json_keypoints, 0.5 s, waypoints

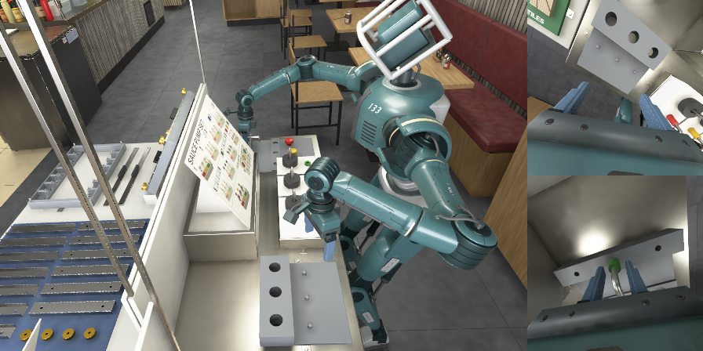R 549 -334 86, 5 0 -100, -11 -99 0, 36. L 323 411 251, 0 1 -100, 35 -94 -1, 90. Base. Camera 418 992 913, 4 -79 -61, -100 0 -6
{"right": {"points": [543.1, -334.1, 206.0, 552.0, -306.3, 86.2, 546.0, -362.2, 86.0]}, "left": {"points": [323.0, 410.1, 370.5, 342.1, 359.1, 250.2, 303.9, 462.4, 250.8]}, "base": [0.0, 0.0, 0.000]}

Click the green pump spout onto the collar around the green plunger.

{"right": {"points": [543.7, -333.6, 187.1, 552.5, -305.8, 67.3, 546.6, -361.7, 67.1]}, "left": {"points": [323.0, 409.8, 370.5, 342.1, 358.9, 250.2, 303.7, 462.2, 250.9]}}
